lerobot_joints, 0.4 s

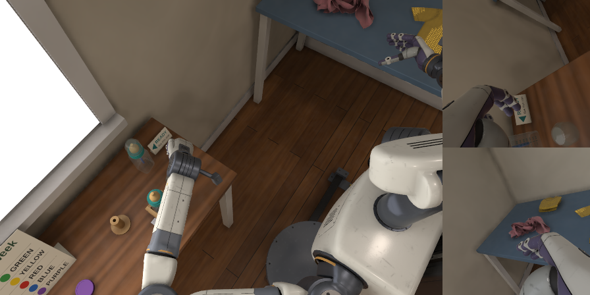R joints -42 28 99 141 -108 76 -101, 249 -549 288, 86 17 -48, 19 -98 0, 96, tips 15 -12 123, 21 106 124, 4 106 125, -13 107 122, -28 104 102. L joints 101 42 -99 106 72 -54 -4, 600 120 169, 38 28 -88, -42 90 11, 66, tips 15 -6 125, 24 -87 126, 6 -87 126, -10 -40 66, -21 -39 59. Torso joints 610. Base. Camera 214 330 1083, 29 -33 -90, -80 -60 -5
{"right_j1.pos": -42.0, "right_j2.pos": 28.2, "right_j3.pos": 99.0, "right_j4.pos": 141.1, "right_j5.pos": -107.6, "right_j6.pos": 75.7, "right_j7.pos": -100.7, "right_grip.pos": 100, "right_thumb_x.pos": 14.9, "right_thumb_y.pos": -12.0, "right_thumb_z.pos": 123.1, "right_index_x.pos": 21.1, "right_index_y.pos": 105.6, "right_index_z.pos": 124.2, "right_middle_x.pos": 3.9, "right_middle_y.pos": 106.3, "right_middle_z.pos": 125.3, "right_ring_x.pos": -12.6, "right_ring_y.pos": 106.7, "right_ring_z.pos": 121.6, "right_little_x.pos": -28.2, "right_little_y.pos": 104.3, "right_little_z.pos": 102.2, "left_j1.pos": 100.9, "left_j2.pos": 42.3, "left_j3.pos": -99.0, "left_j4.pos": 105.9, "left_j5.pos": 71.7, "left_j6.pos": -54.1, "left_j7.pos": -3.9, "left_grip.pos": 69, "left_thumb_x.pos": 15.3, "left_thumb_y.pos": -6.4, "left_thumb_z.pos": 124.6, "left_index_x.pos": 24.0, "left_index_y.pos": -87.0, "left_index_z.pos": 125.6, "left_middle_x.pos": 6.1, "left_middle_y.pos": -87.4, "left_middle_z.pos": 125.6, "left_ring_x.pos": -9.8, "left_ring_y.pos": -40.4, "left_ring_z.pos": 65.8, "left_little_x.pos": -21.4, "left_little_y.pos": -38.7, "left_little_z.pos": 59.4, "t1.pos": 609.6, "forward.pos": 0.0, "left.pos": 0.0, "turn_left.pos": 0.0}

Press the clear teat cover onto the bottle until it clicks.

{"right_j1.pos": -42.1, "right_j2.pos": 28.5, "right_j3.pos": 99.4, "right_j4.pos": 141.1, "right_j5.pos": -107.4, "right_j6.pos": 75.9, "right_j7.pos": -100.4, "right_grip.pos": 100, "right_thumb_x.pos": 14.9, "right_thumb_y.pos": -12.0, "right_thumb_z.pos": 123.1, "right_index_x.pos": 21.1, "right_index_y.pos": 105.6, "right_index_z.pos": 124.2, "right_middle_x.pos": 3.9, "right_middle_y.pos": 106.3, "right_middle_z.pos": 125.3, "right_ring_x.pos": -12.6, "right_ring_y.pos": 106.7, "right_ring_z.pos": 121.6, "right_little_x.pos": -28.2, "right_little_y.pos": 104.3, "right_little_z.pos": 102.2, "left_j1.pos": 92.3, "left_j2.pos": 38.0, "left_j3.pos": -103.4, "left_j4.pos": 109.3, "left_j5.pos": 41.1, "left_j6.pos": -60.8, "left_j7.pos": 29.1, "left_grip.pos": 69, "left_thumb_x.pos": 15.3, "left_thumb_y.pos": -6.2, "left_thumb_z.pos": 124.6, "left_index_x.pos": 24.0, "left_index_y.pos": -87.2, "left_index_z.pos": 125.6, "left_middle_x.pos": 6.0, "left_middle_y.pos": -87.5, "left_middle_z.pos": 125.6, "left_ring_x.pos": -9.8, "left_ring_y.pos": -40.1, "left_ring_z.pos": 65.2, "left_little_x.pos": -20.8, "left_little_y.pos": -38.6, "left_little_z.pos": 59.6, "t1.pos": 607.8, "forward.pos": 0.0, "left.pos": 0.1, "turn_left.pos": 0.0}
